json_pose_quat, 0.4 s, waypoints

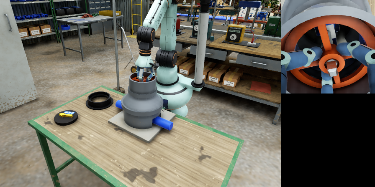R 269 36 268, 5 -1 -100, 74 -68 4, 27, tips 0 -18 143, 22 10 146, -20 9 145. Base. Camera 1051 607 732, -70 -52 -49, -61 80 1
{"arm": {"position": [0.269, 0.036, 0.268], "rotation": [0.016, 0.915, 0.403, 0.019], "gripper": 0.027, "thumb": [0.000, -0.018, 0.143], "index": [0.022, 0.010, 0.146], "middle": [-0.020, 0.009, 0.145]}, "base": [0.000, 0.000, 0.000]}

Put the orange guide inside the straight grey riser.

{"arm": {"position": [0.268, 0.036, 0.269], "gripper": 0.031, "thumb": [0.000, -0.021, 0.144], "index": [0.024, 0.011, 0.146], "middle": [-0.023, 0.011, 0.145]}}
